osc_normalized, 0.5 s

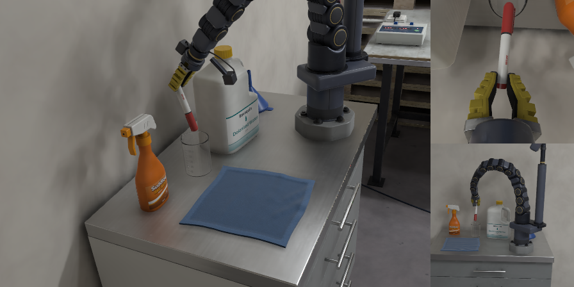R 37 -412 241, -46 -41 -79, 65 -76 1, 10. Camera 1040 -616 638, -84 23 -49, 31 95 -9

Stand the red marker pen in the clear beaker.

[0.075, 0.061, -0.528, 0.008, -0.004, 0.000, 0.90]
